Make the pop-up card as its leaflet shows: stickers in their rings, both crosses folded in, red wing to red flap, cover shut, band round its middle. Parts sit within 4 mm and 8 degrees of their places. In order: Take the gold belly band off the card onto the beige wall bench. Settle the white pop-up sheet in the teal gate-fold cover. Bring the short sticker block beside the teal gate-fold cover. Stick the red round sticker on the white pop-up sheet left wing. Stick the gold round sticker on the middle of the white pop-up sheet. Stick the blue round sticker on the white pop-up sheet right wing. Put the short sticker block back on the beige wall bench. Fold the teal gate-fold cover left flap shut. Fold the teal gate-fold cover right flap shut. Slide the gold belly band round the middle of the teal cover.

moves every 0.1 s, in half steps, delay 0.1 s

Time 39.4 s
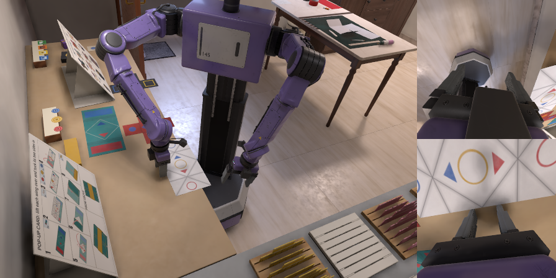C542 R471731451500600500543500410046e424625499 L537739455462592505408462500094e583607451

L357478633502524590500e589608493
L366460630505512592500
L388454614507498589500e598634519
L418454589507486579500e594634534
L448456561507476569500e588624546
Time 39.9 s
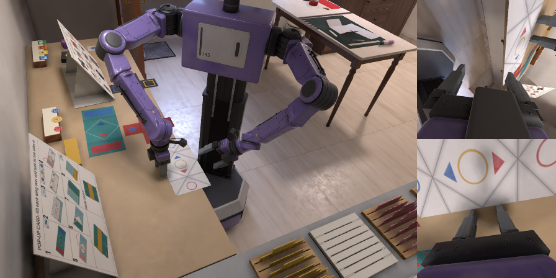C542 R471731451500600500543500410046e424625499 L512732479415553508447415501094e601632453

L473458540504472560500e583608555
L495462524502468551500e580594563
L515468511498466543500e577580568
L530472502496466539500e573566570
L541478498494466533500e566554570
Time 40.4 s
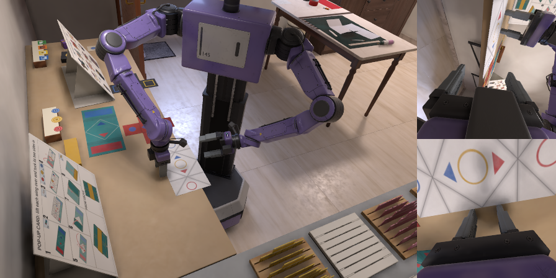C542 R471731451500600500543500410046e424625499 L512725483403523489478403492094e618651465

L551482495493468527500e562542567
L556486494492470521500e557530564
L561490495490474517500e551522559
L560492496491476513500e545514554
L556494498492480511500e539510548
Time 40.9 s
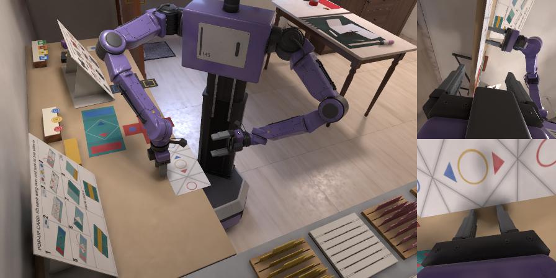C542 R471731451500600500543500410046e424625499 L524721482405506468495400495094e630657479

L550494499494482508500e532506541
L544496500494486505500e527502534
L536496501495488504500e520500527
L527498500495492504500e515500521
L517498500
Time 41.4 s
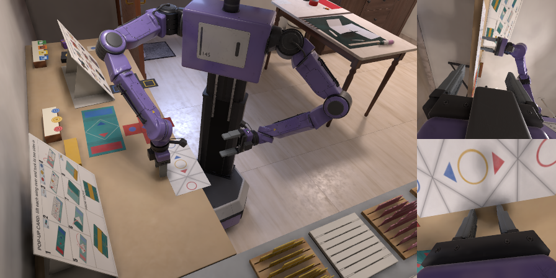C542 R471731451500600500543500410046e424625499 L533720482409501458499400499094e636658486

hold
hold
hold
L474512488500500500460
L446526476500500500460
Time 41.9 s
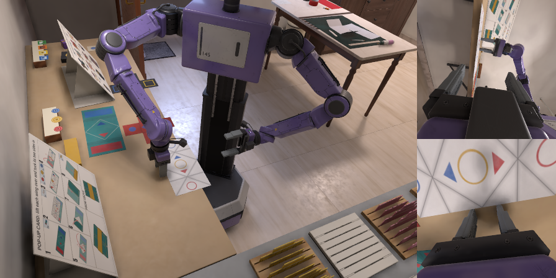C542 R471731451500600500543500410046e424625499 L532721482409500458500400500061e636658486

L419538461500500500460
L410544457500500500476
L415540461e432548485
L429534468
L457522481
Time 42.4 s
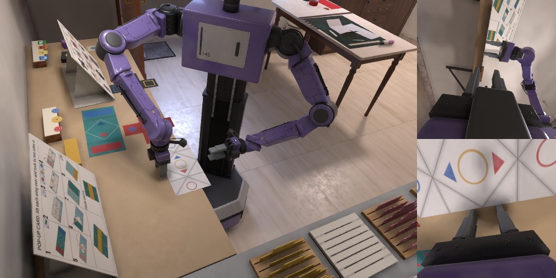C542 R471731451500600500543500410046e424625499 L516729474409499458501400501030e621669482

hold
hold
L500500500
hold
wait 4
L481500492500500500490
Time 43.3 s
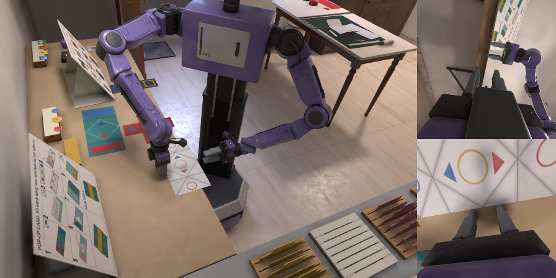C542 R471731451500600500543500410046e424625499 L514730473409500458500400500030e619670482

L463500483
L452500478
L456500478
L461500482
L466500483
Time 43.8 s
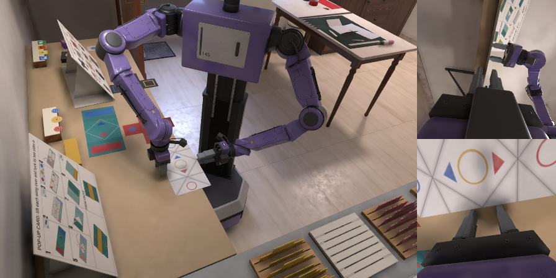C542 R471731451500600500543500410046e424625499 L506730469409499458501400500020e614672480

L474500488
hold
L496500499501500498500
hold
hold
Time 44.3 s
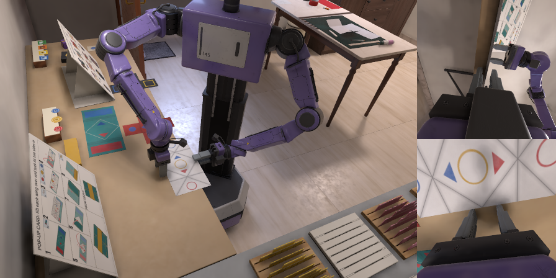C542 R471731451500600500543500410046e424625499 L502730468409500458500400500020e611672479

L500500500500500500480
hold
hold
hold
hold
hold
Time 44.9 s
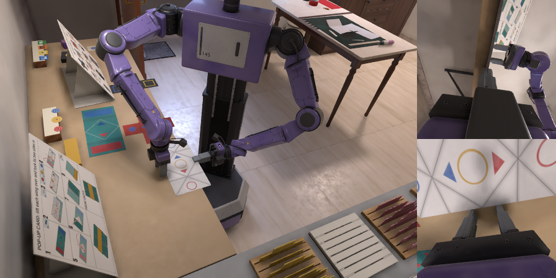C542 R471731451500600500543500410046e424625499 L502730468409500458500400500000e611672479

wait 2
Re506488495
R500502500e519472484
Re532454476 Le498500499
Re543446472 L501502498
Re547446472
Re546452477 Le505504506
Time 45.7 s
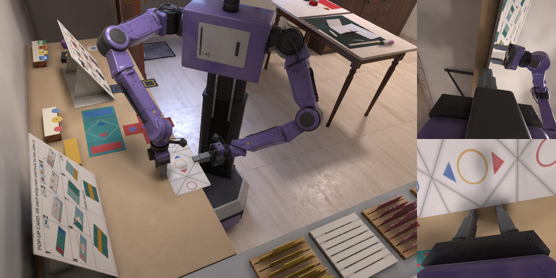C542 R471730451500600500543500410046e430616494 L502730468409500458500400500000e611672479

hold
hold
hold
hold
R487482493 L525484510
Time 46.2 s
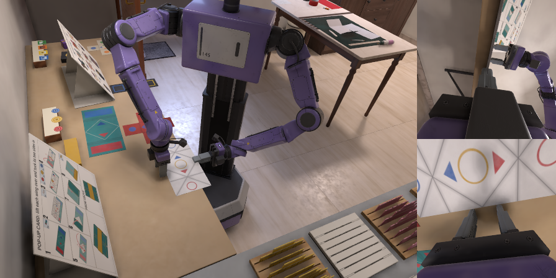C542 R470730451500600500543500410046e434613493 L502730467409500458500400500000e612672479

R477462488 L552470520
R472444484 L586466528
R476444495500502500475 L604470531
R463458520502514504500e479458522 L615482532
R448472548504526508500e476454527 L616488527
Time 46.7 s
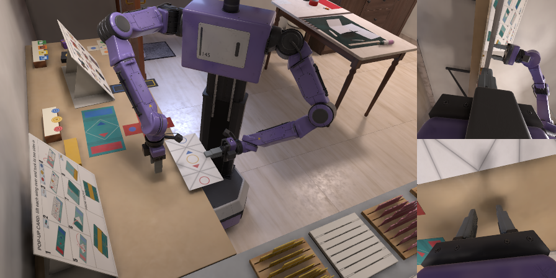C542 R465721450499600500541500409021e429606496 L519725473409501458499400500000e626664481

R422482577505542514500e470450535 L605494522
R408484594505550516500e464450543 L587498516
R398484604507556517500 L553500512
R397484608509556519500
R396484610509558519500 L506500502
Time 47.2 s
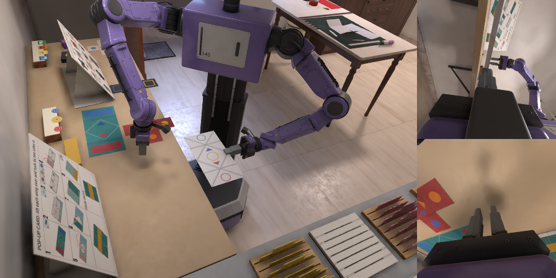C542 R446717469490599506506507400021e421596506 L536724476409500458500400500000e635658484

R397484608509558519500
R397482608509558519500
R397482611510558520500e471466560
R397482611510558520500
R397482611509558521500
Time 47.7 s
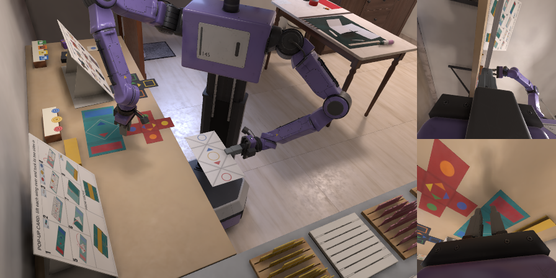C542 R424714492482597518463510408021e413588520 L536724476409500458500400500000e635658484

R399482609509558521500
R399482609509556521500
R400482610509556519500
R397482611509558519500
R400482610509558519500e491482553
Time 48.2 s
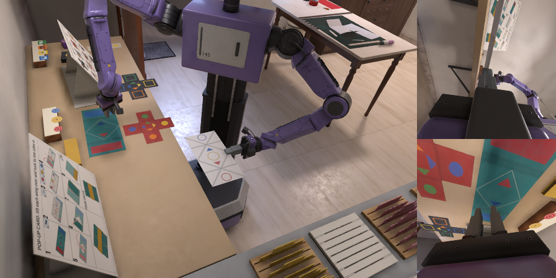C542 R401709518480592533424507435021e408584535 L536724476409500458500400500000e635658484

R403482607509556519500
R417484591507546517500
R433486572507538515500
R458490544506522509500
hold
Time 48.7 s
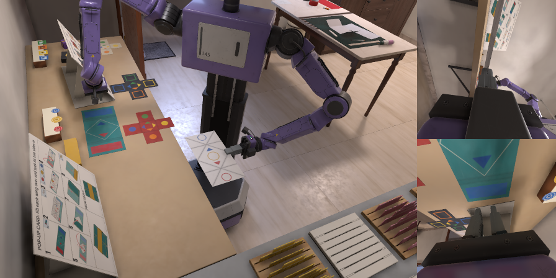C542 R387707534482589542408501460021e407581543 L536724476409500458500400500000e635658484

R494498505
hold
hold
hold
hold
hold
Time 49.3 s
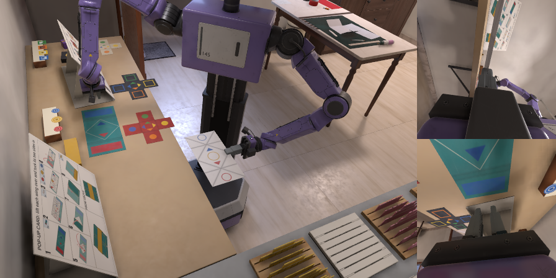C542 R386706535482588543408500461021e407581543 L536724476409500458500400500000e635658484

R489524522500500500525
R478548544
R467574565500502500500 L500500500
R464584570
R470584555
R481576536
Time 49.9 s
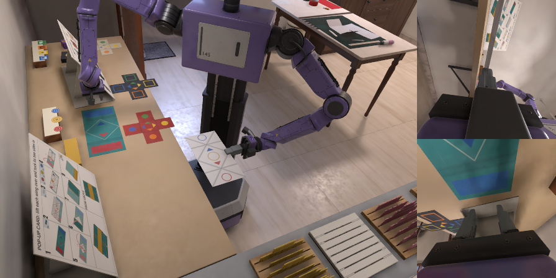C542 R380719545482588543408501461046e401592545 L536724476409500458500400500000e635658484

R493556517
R498538506
hold
hold
hold
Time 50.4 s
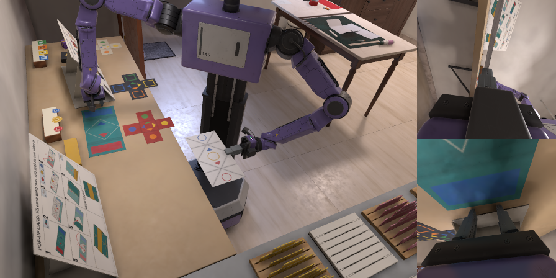C542 R379729548482588544408500461046e398599545 L536724476409500458500400500000e635658484

hold
R500502500
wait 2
R501502496
R504502481500498500500
R508502461500494500500
R513502445500492500500
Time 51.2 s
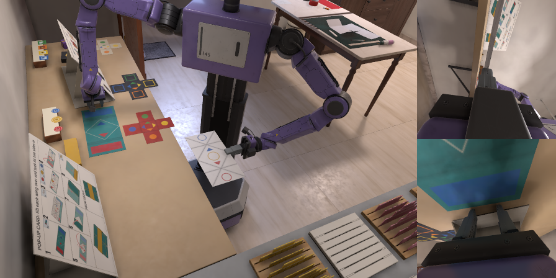C542 R379729547481588544408500461046e399600544 L536724476409500458500400500000e635658484

R511502437498490499500
R511502434498490499500
R510502438498488499500
R511500441498488499500
R514502433497488498500
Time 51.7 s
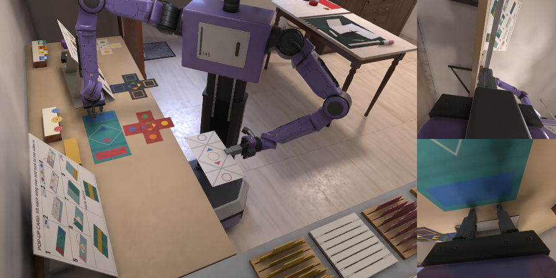C542 R382729534478588542412500453046e399601538 L536724476409500458500400500000e635658484

R513502441498490499500
R516502437498488499500
R516502440498488499500
R516500440498488499500
R517500439498488499500
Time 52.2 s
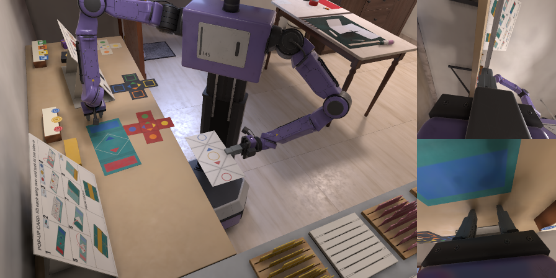C542 R384729523475588540415500447046e401603531 L536724476409500458500400500000e635658484

R518500441498488499500
R521502441498488499500
R522502446498490499500
R522502446498490499500
R520502445500490500500
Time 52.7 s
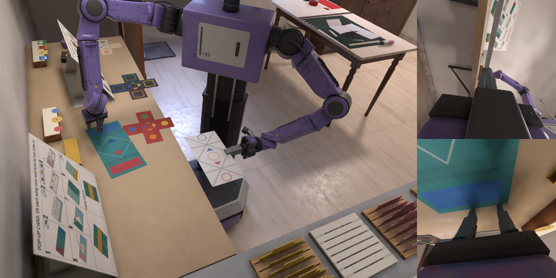C542 R389729510472588538420500441046e404604524 L536724476409500458500400500000e635658484

R524502443498488499500
R526502447500490500500
R533502447498496499500
R540500452
R544500453500504500500
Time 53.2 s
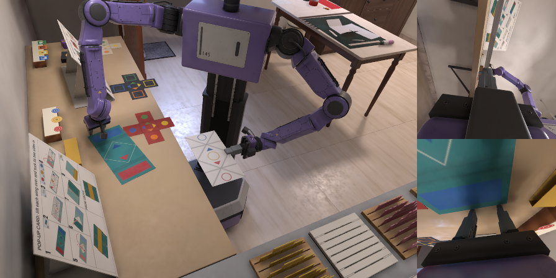C542 R394729500470588536423500436046e408606517 L536724476409500458500400500000e635658484

R542502459500506500500
R543502462500506500500
R544502460498506499500
R542500459498506499500
R542500456498506499500
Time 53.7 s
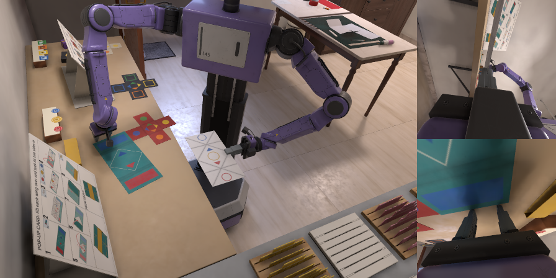C542 R403729491471588538421500439046e412608511 L536724476409500458500400500000e635658484

R540502458498506499500
R539502459498506499500
R539502459500506500500
R542502456498506499500
R542502456500506500500
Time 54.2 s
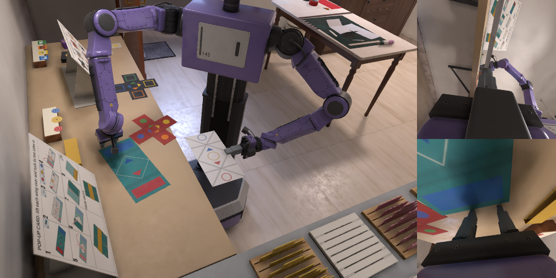C542 R412729482472588539418500442046e417610505 L536724476409500458500400500000e635658484

R542500456498506499500
R541502453497506498500
R539502457498506499500
R538502458498506499500
R536502457
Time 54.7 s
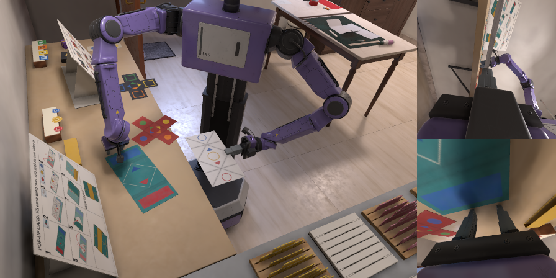C542 R420729473474588540416500446046e423614500 L536724476409500458500400500000e635658484

R525504469498504499500
hold
hold
hold
hold
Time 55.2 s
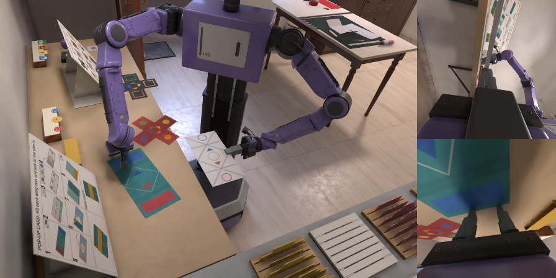C542 R425729468475588540415500448046e425615498 L536724476409500458500400500000e635658484

hold
hold
hold
R519478511495492494484
R541460525487484488500
R573452546476472478500
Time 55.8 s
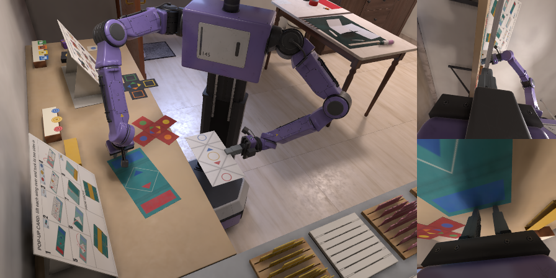C542 R427726469477590536417501445030e423611500 L536724476409500458500400500000e635658484

R599460562470464471500
R619470571466458465500
R623474572464458464500
R615482566467460467500
R598486556472466470500
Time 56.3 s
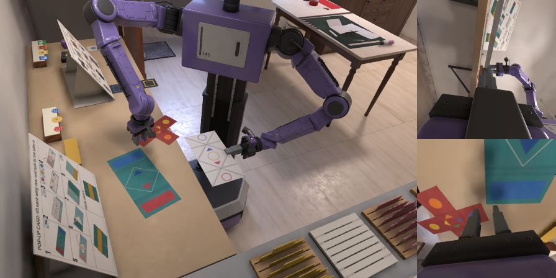C542 R450719483492599508436501423030e414599512 L536724476409500458500400500000e635658484

R565494537482478480500
hold
hold
hold
hold
